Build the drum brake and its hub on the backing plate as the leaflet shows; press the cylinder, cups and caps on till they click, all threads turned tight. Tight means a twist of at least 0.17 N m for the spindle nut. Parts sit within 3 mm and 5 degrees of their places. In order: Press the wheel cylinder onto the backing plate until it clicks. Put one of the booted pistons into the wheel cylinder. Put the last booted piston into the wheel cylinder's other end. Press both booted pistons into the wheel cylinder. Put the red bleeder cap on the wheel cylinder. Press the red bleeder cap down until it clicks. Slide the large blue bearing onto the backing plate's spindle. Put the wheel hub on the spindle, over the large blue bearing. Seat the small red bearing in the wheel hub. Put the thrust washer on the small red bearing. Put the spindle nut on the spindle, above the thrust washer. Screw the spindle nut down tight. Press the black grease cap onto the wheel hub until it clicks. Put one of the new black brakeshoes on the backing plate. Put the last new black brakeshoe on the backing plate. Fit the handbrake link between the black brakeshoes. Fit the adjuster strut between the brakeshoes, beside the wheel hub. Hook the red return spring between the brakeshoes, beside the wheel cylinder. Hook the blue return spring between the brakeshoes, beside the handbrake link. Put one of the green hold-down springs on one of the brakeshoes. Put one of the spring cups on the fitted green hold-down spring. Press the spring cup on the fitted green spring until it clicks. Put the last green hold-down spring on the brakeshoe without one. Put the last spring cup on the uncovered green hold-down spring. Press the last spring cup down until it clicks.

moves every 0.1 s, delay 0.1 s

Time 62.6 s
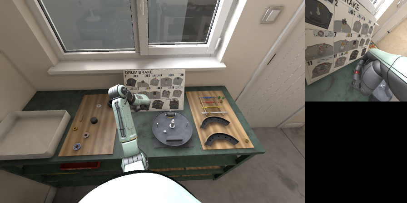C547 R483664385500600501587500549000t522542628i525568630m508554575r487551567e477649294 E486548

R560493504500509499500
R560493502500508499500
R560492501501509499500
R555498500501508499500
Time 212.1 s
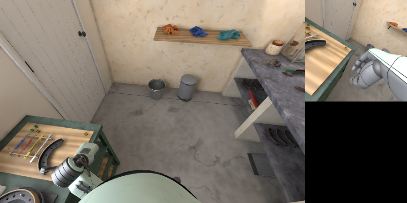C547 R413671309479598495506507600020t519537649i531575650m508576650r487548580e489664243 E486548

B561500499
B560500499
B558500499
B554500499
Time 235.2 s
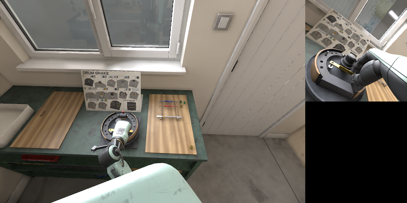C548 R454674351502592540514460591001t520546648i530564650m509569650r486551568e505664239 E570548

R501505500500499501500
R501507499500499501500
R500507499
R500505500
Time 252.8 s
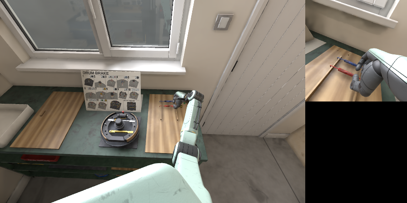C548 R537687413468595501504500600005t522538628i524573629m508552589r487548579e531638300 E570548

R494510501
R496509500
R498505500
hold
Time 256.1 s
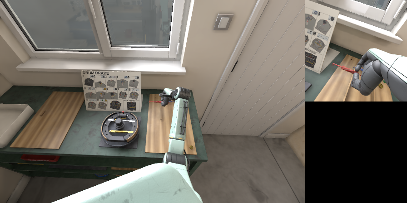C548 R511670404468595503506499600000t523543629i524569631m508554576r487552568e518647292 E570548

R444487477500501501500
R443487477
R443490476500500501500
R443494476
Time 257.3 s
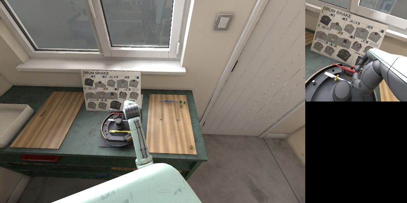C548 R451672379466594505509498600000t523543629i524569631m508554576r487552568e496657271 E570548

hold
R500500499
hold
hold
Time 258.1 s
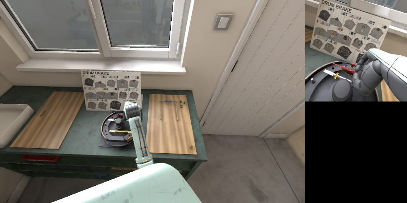C548 R451676379467594499509504600000t523543629i524569631m508554576r487552568e496657273 E570548

R501508500494500499500
R501507500497500499500
hold
hold
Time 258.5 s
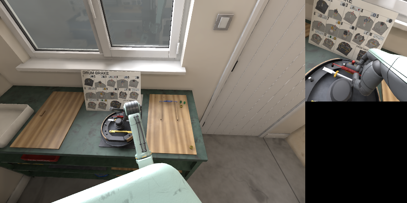C548 R452679379469595492509511599000t523543629i524569631m508554576r487552568e495655277 E570548

hold
R500502499
R500504499
R500504500
R500505500499500499500
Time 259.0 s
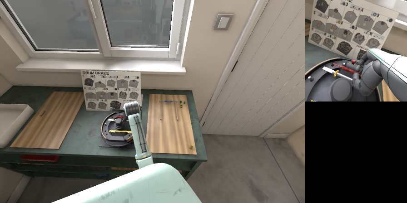C548 R452680379469595493509511599000t523543629i525569631m508554576r487552568e495655277 E570548

hold
hold
R500502500
R500500500
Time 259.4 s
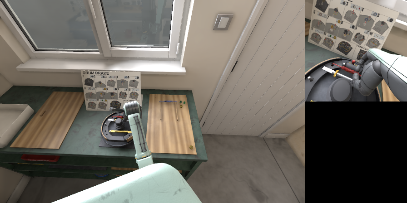C547 R452680379469595492509511599000t523543629i525569631m508554576r487552568e495655277 E570548

R500499501500500500500
hold
hold
hold
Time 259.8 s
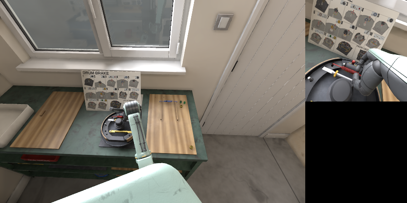C548 R452679379469595492509511599000t523543629i525569631m508554576r487552568e495655277 E570548

R500502499
R500505499
hold
hold
R500505499499500500500
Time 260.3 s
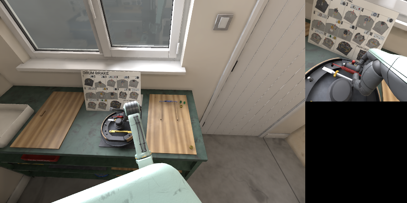C547 R452680380469595493509511599000t523543629i525569631m508554576r487552568e495655277 E570548

hold
R500504499
R500502500499500501500
R500500500
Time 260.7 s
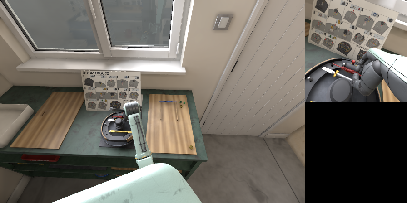C547 R452680380469595493509511599000t523543629i525569631m508554576r487552568e495655277 E570548

R500499500
hold
hold
R500502499
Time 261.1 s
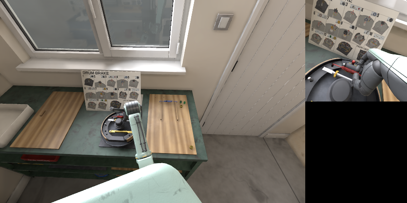C548 R452679379468594492509511599000t523543629i525569631m508554576r487552568e495655277 E570548

R500505499
hold
hold
R500503499501500499500
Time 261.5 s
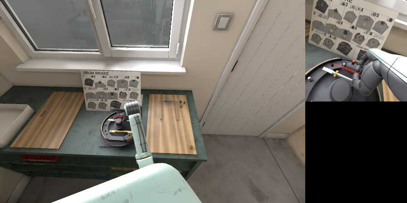C547 R452680380468594493509511599000t523543629i525569631m508554576r487552568e495655277 E570548

R500502499502500499500
R500501499503500499500
R500500498503500499500
R499501498502500498500
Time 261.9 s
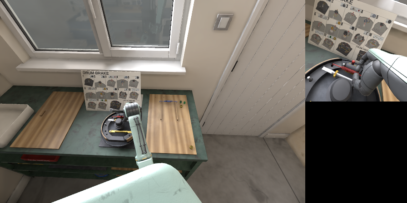C548 R452679379469595496509507599000t523543629i524569631m508554576r487552568e495655275 E570548

R499502499502500498500
hold
R499503499501500499500
hold
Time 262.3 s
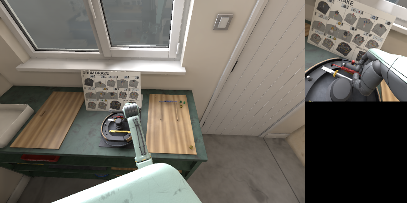C548 R452679379471596498509505599000t522543629i524569631m508554576r487552568e495656274 E570548

hold
R499502499499500500500
hold
R499502499499501501500
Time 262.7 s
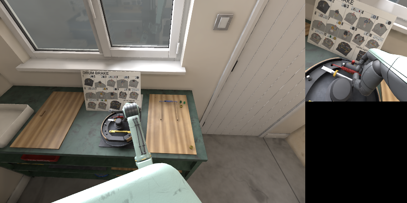C548 R452680379471596496509506599000t522543629i524569631m508554576r487552568e495656275 E570548

R499502499498501501500
R499502500498500501500
R499502500498500501500
R499502500497500501500
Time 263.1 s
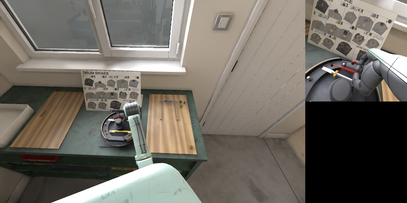C548 R452680379469595494509509599000t522543629i524569631m508554576r487552568e495655276 E570548

R499502500497500501500
R500502500497500501500
R500502500498500501500
hold
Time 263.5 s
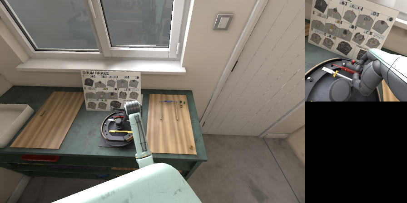C548 R452679379468594491509513599000t522543629i524569631m508554576r487552568e495654277 E570548

R499502500499501500500
hold
hold
Rt501508496i501492496
Rt500503499i500497499
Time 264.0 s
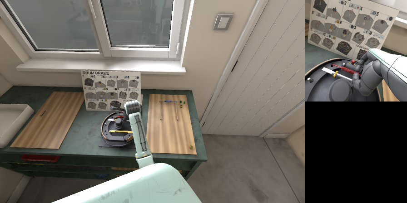C547 R452679380467594491510513599000t522543629i524569631m508554576r487552568e495654278 E570548

Rt500499500i500501500
hold
Rt500499500i500502500
Rt500499500
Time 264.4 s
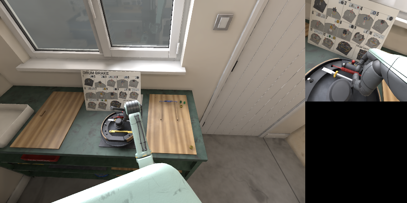C548 R452680379467594491510513599000t522542629i524569630m508554576r487552568e495654278 E570548

Rt500498500i499504501
Rt500499500
Ri499505502
hold
R500502500i499505502
hold
Rt500499500i499505503
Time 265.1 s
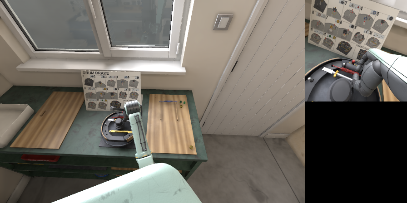C547 R452680379467594491510513599002t522541629i524571630m508554576r487552568e495654278 E570548

R500501501t501499500
R501498501500499499500i500506503
R502495501501499497500
R503495501502500495500
R502496499503499494500t499500500i499499499m500499504r500498503
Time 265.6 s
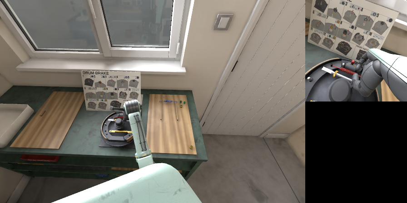C548 R453678379470595491509512599005t523540629i524576632m508554576r487552568e495654278 E570548

R503498499503498493500i499497498m500498508r500499506
R503499499503499492500i500496498m500498509r500499506
R503498500503499492500m500500507r500499507
R504499499503499493500i500499500m500500506
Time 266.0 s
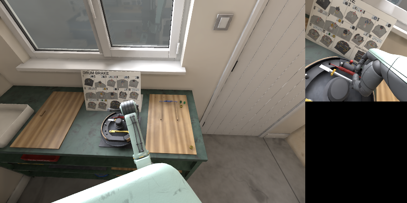C548 R454678379481598495509506599003t522540629i524573631m508552584r487550574e494654277 E570548

R504499499503499493500m500500503r500498504
R503499499503499492500m500500502
R503499499503498492500r500499502
R503500499503498493500r500500501
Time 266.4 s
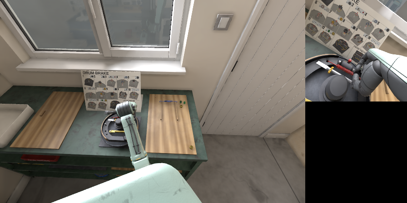C548 R456677379492600500507501600003t522541629i524573631m508552589r487548579e492655276 E570548

R504500499503499493500m500500501
R504499499503499493500
R503499500503499493500
R503499500503499493500
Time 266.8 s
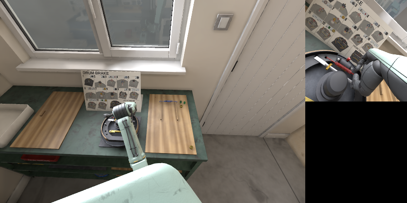C548 R458677379503600504505496600003t522540629i524573631m508552589r487548580e491655274 E570548

R502499499502499496500
hold
R500500500
hold
R500501500
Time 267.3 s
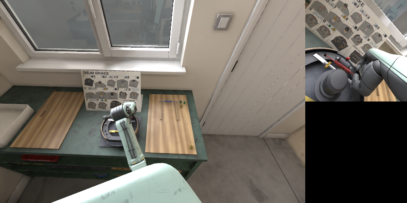C548 R459677379508599507504493600003t522540629i524573631m508552589r487548580e491656273 E570548

R500503500
R501506499500501500500
R501508499
R500508500
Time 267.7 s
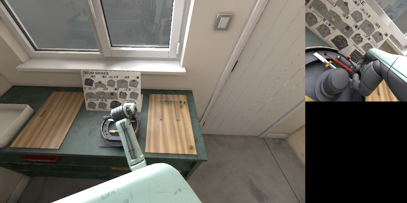C548 R460679379508599506505493600003t522540629i524573631m508552589r487548580e491656273 E570548

hold
R500502499
hold
hold
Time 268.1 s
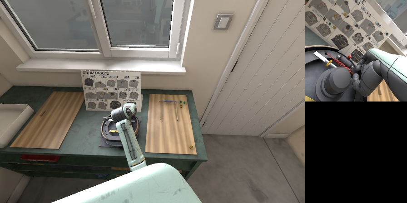C548 R459680379508599507505493600002t522540629i524572631m508552589r487548580e491656272 E570548

hold
Rt500503500i500496500
Rt500505500i500495500
Ri501495500
Rt500504500i501495500
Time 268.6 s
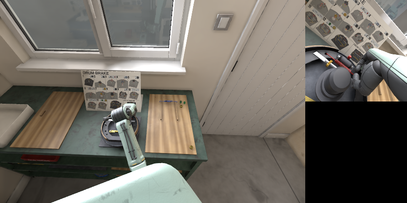C548 R459680379508599507505493600000t522543629i524570631m508552589r487548580e491656272 E570548

Rt500503500i501495500
Rt500503500i500495500
Rt500504500i500496500
Rt500501499i500498499
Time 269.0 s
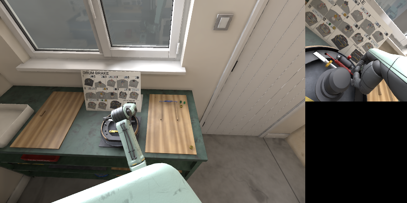C548 R459680379508599507505492600000t522547629i525565631m508552589r487548580e491656272 E570548

Rt501503498i501496498m500500497r500500497
Ri501497498m500499496r500500496
Rt500502499m500500496
Ri500498499m500500497r500501497
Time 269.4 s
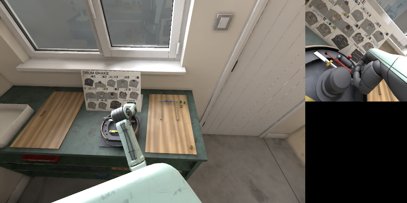C548 R459680379508599507505493600000t522548628i525563630m508552586r487548576e491656272 E570548

Rm500501497
R500501500i500499499r500501498
R499500499
R498500499m500500499
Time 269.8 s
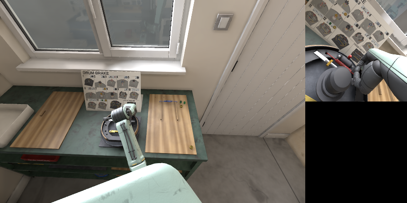C548 R459680379508599507505493600000t522548628i525563630m508553583r487549574e491656272 E570548

R499501499
R499502500
R500503500
R500502500
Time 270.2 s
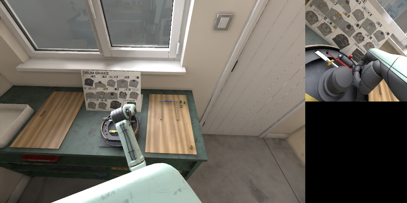C548 R459681379508599506505493600000t522548628i525563630m508553582r487550573e491656272 E570548

Rt500501499
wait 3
Rt500499500i500502500m500500502r500500501
Rt500495500i499506500m500499504r500499504
Rt500493501i499509501m500500507r500499506
Ri499508501
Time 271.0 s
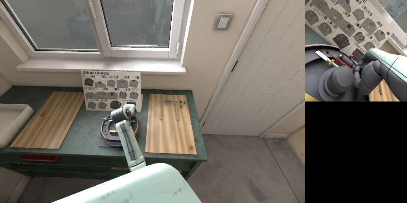C548 R459681379508599506505493600000t522546628i525565630m508552584r487549575e491656271 E570548

Rt501495501i499507501
Rt501496501
hold
Ri499503501
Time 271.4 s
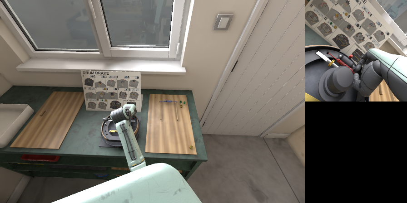C548 R459681379508599507504493600002t522541628i524572630m508553590r487549579e491656272 E570548

hold
hold
Rt500498502
Ri499501502
R501500500t500494502i499505502
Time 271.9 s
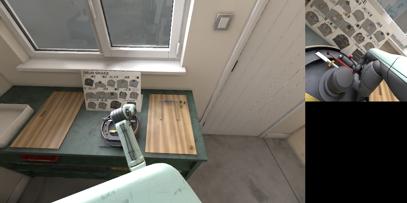C548 R459681379508599507504493600003t522541628i524573630m508553590r487549580e491656272 E570548

R501492500500501499500i499505501
R502482500t500494501i499505500
R502475501500500501500t500500499i500500499
R508474505t500502499
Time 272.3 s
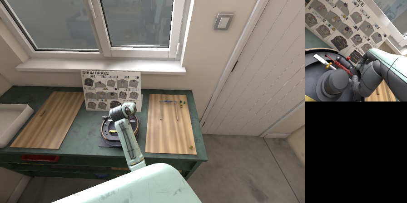C548 R459675378508599507505493600011t522535630i523578632m508553590r487549580e491656272 E570548

R524482513500500503500i501498499
R539493522500500505500
R548503527500500507500t500501500i500498500
R552509529500500508500
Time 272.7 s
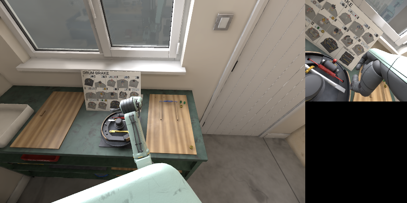C548 R471669386503600507505493600008t523537629i524576631m508553590r487549580e494654278 E570548

R553512530501500508500
R553512530501500508500
R554512529501500507500
R554512530501500507500
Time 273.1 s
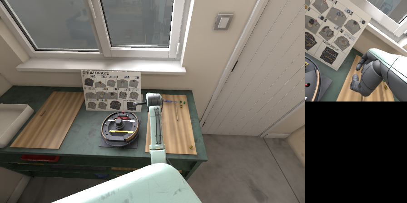C548 R494674399490599507505494600007t523538629i524575631m508553590r487549580e505652284 E570548

R553513529501500508500
R553512529501500508500
R551512528501500507500
R548511527501501506500
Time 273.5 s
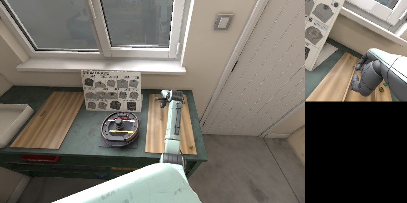C548 R517680411479597507506494600007t523538629i524575631m508553590r487549580e516646293 E570548

R544510524501501506500
R539509522502500505500
R532507518502500504500
R524506514501501503500
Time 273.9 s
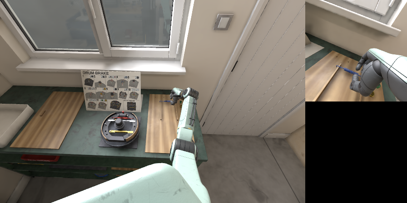C548 R535684422470595508506494600007t523538629i524575631m508553590r487549580e528635303 E570548

R514503508
R505501503
hold
R499500500500500500500
